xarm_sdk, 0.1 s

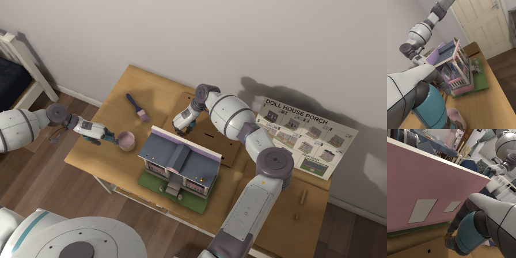R 664 39 148, -1 1 -100, -66 75 2, 0, tips 21 43 153, 25 68 155, 8 55 82. L 490 348 175, 6 -25 -97, -22 94 -26, 46, tips 21 -12 153, 21 -103 154, 9 -54 93. Base. Camera 79 -208 1441, 42 15 -89, 32 -95 0
right.set_servo_cartesian([664.2, 39.2, 147.8, 179.1, -0.3, -138.7])
right.set_gripper_position(0)
right.move_thumb(21.4, 42.5, 153.1)
right.move_index(24.7, 68.4, 155.0)
right.move_middle(8.5, 54.8, 81.6)
left.set_servo_cartesian([489.7, 348.3, 174.7, -165.1, 0.2, -166.6])
left.set_gripper_position(328)
left.move_thumb(21.1, -12.3, 153.0)
left.move_index(21.3, -103.2, 154.5)
left.move_middle(8.7, -53.9, 93.1)
base.move(0.0, 0.0, 0.0)

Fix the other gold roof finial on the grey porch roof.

right.set_servo_cartesian([658.3, 48.0, 199.2, 179.6, -0.4, -141.9])
right.set_gripper_position(4)
right.move_thumb(22.4, 48.0, 151.4)
right.move_index(25.6, 63.1, 153.0)
right.move_middle(8.5, 54.3, 82.2)
left.set_servo_cartesian([489.6, 348.2, 174.1, -165.1, 0.2, -166.6])
left.set_gripper_position(329)
left.move_index(21.3, -103.6, 154.4)
left.move_middle(8.8, -54.0, 92.3)
base.move(-0.1, 0.1, 0.0)
